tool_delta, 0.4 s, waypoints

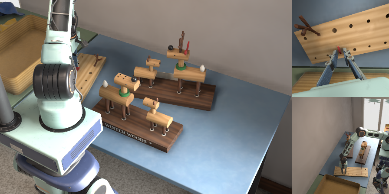R -362 1164 1475, -4 100 5, -25 3 -97, 23. Base. Camera 1208, -1 68 73, 100 2 0

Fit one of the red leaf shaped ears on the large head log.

R501499500500500501477 B500500500
